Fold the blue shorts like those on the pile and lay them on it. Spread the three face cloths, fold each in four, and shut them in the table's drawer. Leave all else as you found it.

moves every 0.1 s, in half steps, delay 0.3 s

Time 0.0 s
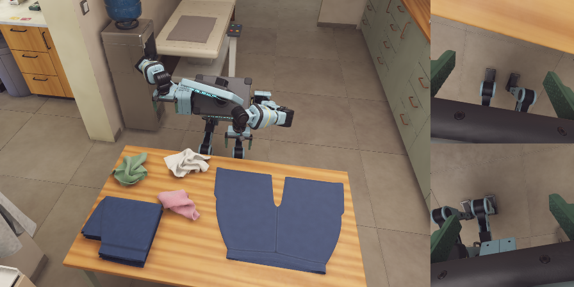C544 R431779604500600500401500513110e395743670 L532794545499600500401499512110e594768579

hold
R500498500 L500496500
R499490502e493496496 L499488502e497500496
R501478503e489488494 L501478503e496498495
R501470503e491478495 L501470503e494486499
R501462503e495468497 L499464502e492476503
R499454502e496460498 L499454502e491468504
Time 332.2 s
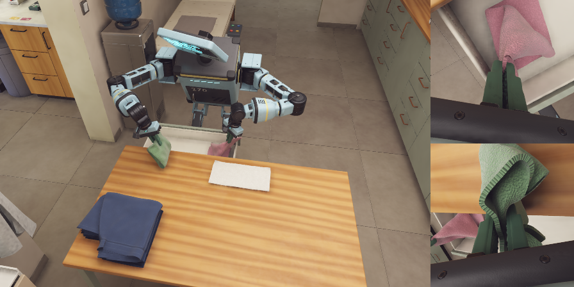C544 R430780536537593495408537513011e370737605 L520800565480598503437484576002e606745578

R508500540
R512500560
R514500573500502496500
R515500575e468500540
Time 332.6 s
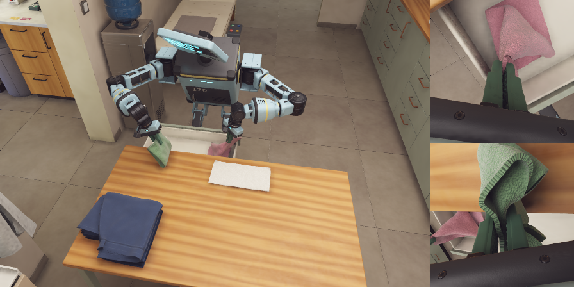C544 R431780539537593495408537513011e369737606 L520800565480598503437484576002e606745578

R514502573e471496539
R515504566
R515504562
R514504557500500496500
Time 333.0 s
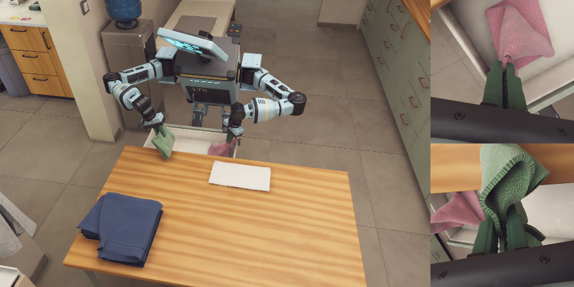C544 R434780554538592494409538514011e362737614 L519800565480598503437484576002e606745578

R513504554500502496500
R512506547
R513508540
R511508535
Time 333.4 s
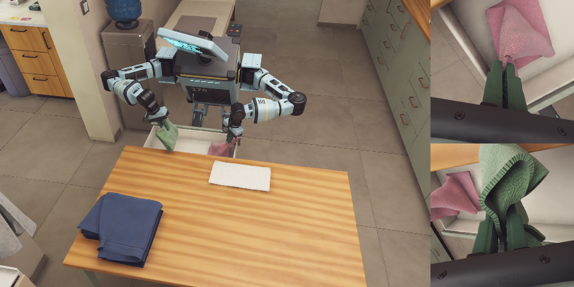C544 R437781567539592494409539514011e358737621 L520800565480598503437484576002e606745578

R511508531e494494512
R510512523500502496500e497496510
R511516517e496508507
R511530514
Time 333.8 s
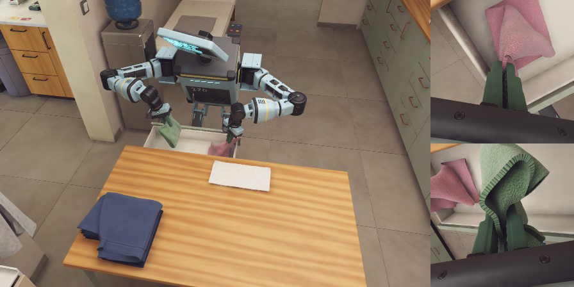C544 R440783577539592494409540515011e356738625 L520800565480598503437484576002e606745578

R510546512499500497500
R509560509
R510566507
R506564505499500497500
